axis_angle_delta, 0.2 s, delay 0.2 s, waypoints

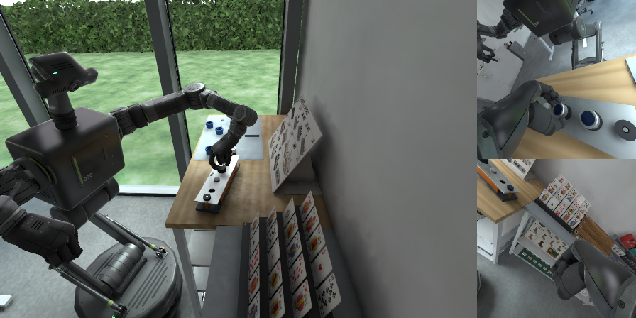R 345 -308 166, -1 0 -100, 94 33 0, 0, tips 21 44 80, 17 48 125, 6 43 74, -10 40 66, -22 39 59. L 489 241 88, 1 0 -100, 69 72 1, 29, tips 15 -25 124, 24 -70 125, 6 -69 126, -10 -43 56, -22 -42 51. Base. Camera 837 -506 654, -29 78 -55, 94 33 -3

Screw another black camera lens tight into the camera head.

right position: -0.1 0.1 0.1; rotation: -0.60 -0.80 0.02 0.1; thumb: 0.1 0.1 0.1; index: 0.0 0.0 0.0; middle: 0.0 0.0 0.0; ring: 0.0 0.0 0.0; little: 0.0 0.0 0.0
left position: -0.2 0.0 0.2; rotation: 0.00 0.02 1.00 29.0; gripper: 4.0; thumb: 0.0 0.5 0.0; index: 0.0 -0.5 0.0; middle: 0.0 -0.4 0.0; ring: 0.0 0.1 0.2; little: 0.1 0.2 0.3
base: 0.0 0.0 0.0
